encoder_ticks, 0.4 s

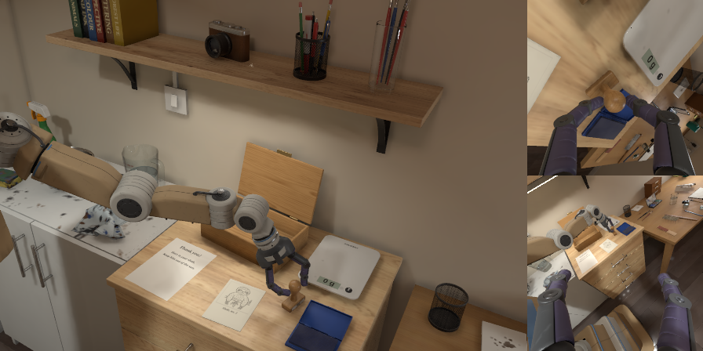R joints 92 33 -48 139 -74 -6 -113, 335 -22 372, 35 76 -54, 74 -58 -34, 126, tips 0 -74 146, 0 74 147. L joints 55 24 9 35 -13 -64 -146, 607 553 63, 43 20 -88, 62 65 44, 30, tips 0 23 146, 0 -24 147. Torso joints 527. Camera 935 -263 889, -40 76 -51, 88 48 3
3090,2429,1497,3627,1204,1982,757,126,0,-74,146,0,74,147,2677,2324,2151,2448,1902,1320,382,30,0,23,146,0,-24,147,527

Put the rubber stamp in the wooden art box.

3090,2429,1497,3626,1204,1982,757,126,0,-74,146,0,74,147,2675,2324,2151,2451,1902,1319,383,10,0,12,142,0,-8,142,527
